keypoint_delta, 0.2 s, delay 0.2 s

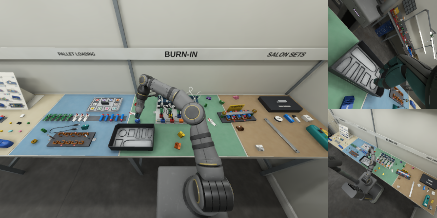R -151 527 419, -25 96 10, -22 4 -97, 10, tips 13 23 104, 13 55 105, 5 37 63. Base. Head 0 48. Camera 698, 0 74 67, 100 0 0

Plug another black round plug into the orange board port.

R498500507495501490498498480t499500500i500500500m500500500 B500500500
